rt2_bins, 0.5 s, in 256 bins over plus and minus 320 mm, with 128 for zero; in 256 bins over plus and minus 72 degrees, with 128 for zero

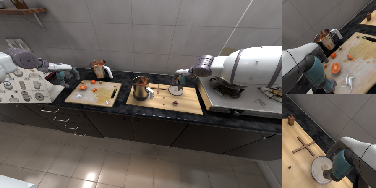R 783 -164 76, 0 0 -100, 94 35 0, 46, tips 21 25 153, 34 91 154, 9 91 155. L 638 579 123, 1 1 -100, -98 20 -1, 45, tips 21 -13 151, 21 -103 152, 8 -54 92. Base. Head 10 47. Camera 212 13 547, 67 12 -73, 17 -99 0

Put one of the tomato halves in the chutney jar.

0 128 128 128 128 128 128 155 128 128 128 128 128 128 128 128 128 138 125 120 128 128 135 157 128 128 128 128 128 128 128 128 128 128 128 128 128 128
